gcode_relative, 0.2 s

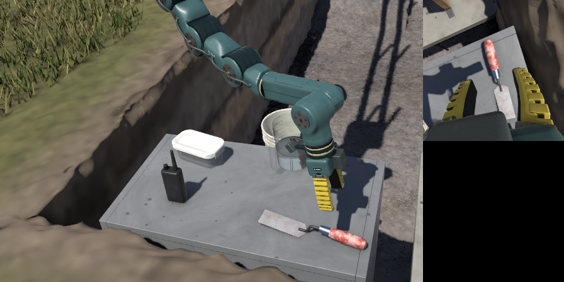R 499 -328 150, 21 -2 -98, -11 -99 0, 63. Base. Camera 640 -1179 938, -37 73 -57, 92 37 -13

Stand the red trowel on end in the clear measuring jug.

G91 G1 X0.4 Y-0.2 Z-17.2 A0.0 B0.0 C0.0 S62.2
